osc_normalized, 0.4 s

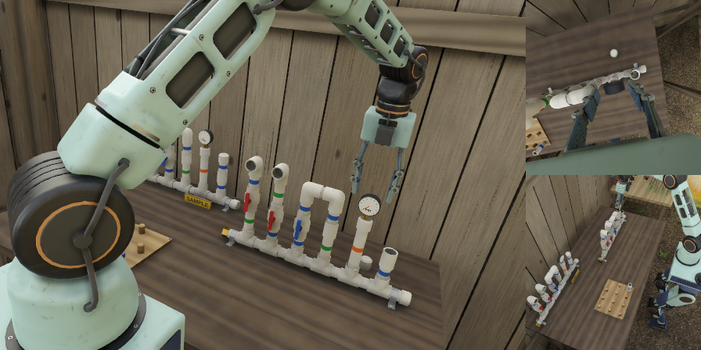R 587 -256 275, 14 -2 -99, 1 -100 2, 64. Base. Camera -177 -302 564, 85 36 -37, 43 -89 12

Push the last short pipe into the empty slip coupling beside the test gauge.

[-0.176, 0.327, 0.114, -0.005, 0.011, 0.000, 0.08, 0.000, 0.000, 0.000]
